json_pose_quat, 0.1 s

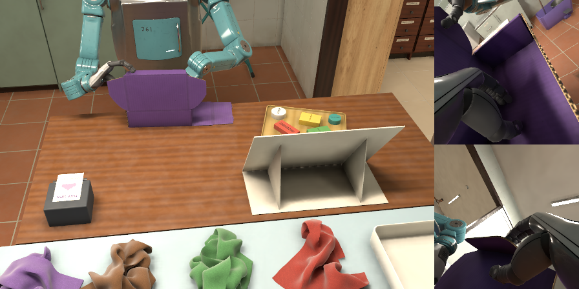R 562 -103 1028, 35 91 -23, -9 28 96, 46, tips 15 21 124, 19 81 124, 5 82 125. L 543 40 857, 1 -1 -100, -26 97 -1, 38, tips 15 -22 123, 20 -71 125, 4 -79 125. Base. Camera 1976 26 1866, -77 10 -63, 13 99 0
{"right": {"position": [0.562, -0.103, 1.028], "rotation": [0.171, 0.074, 0.780, 0.597], "gripper": 0.046, "thumb": [0.015, 0.021, 0.124], "index": [0.019, 0.081, 0.124], "middle": [0.005, 0.082, 0.125]}, "left": {"position": [0.543, 0.040, 0.857], "rotation": [0.006, -0.132, 0.991, -0.004], "gripper": 0.038, "thumb": [0.015, -0.022, 0.123], "index": [0.020, -0.071, 0.125], "middle": [0.004, -0.079, 0.125]}, "base": [0.000, 0.000, 0.000]}

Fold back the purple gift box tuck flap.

{"right": {"position": [0.566, -0.102, 1.015], "rotation": [0.134, 0.114, 0.780, 0.601], "gripper": 0.048, "thumb": [0.015, 0.017, 0.124], "index": [0.019, 0.082, 0.125], "middle": [0.005, 0.079, 0.125]}, "left": {"position": [0.541, 0.042, 0.845], "rotation": [0.003, -0.131, 0.991, 0.002], "gripper": 0.049, "thumb": [0.015, -0.016, 0.125], "index": [0.021, -0.078, 0.126], "middle": [0.004, -0.078, 0.125]}}
